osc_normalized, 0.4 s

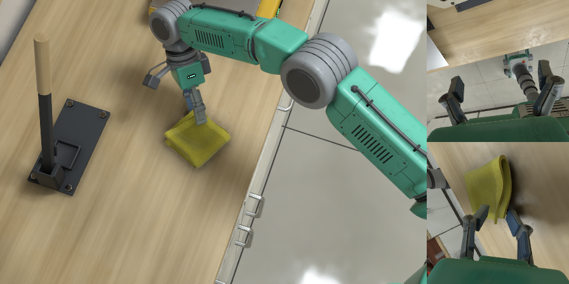R 572 -416 32, -39 40 -83, 58 -60 -56, 34. L 496 188 348, 0 0 -100, 0 -100 0, 116. Base. Camera 321 190 1377, 13 -38 -92, -93 -37 2

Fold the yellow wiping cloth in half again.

[0.077, -0.085, 0.150, -0.138, -0.148, 0.091, 0.17, 0.000, 0.000, 0.000, 0.000, 0.000, 0.000, -1.00, 0.000, 0.000, 0.000]
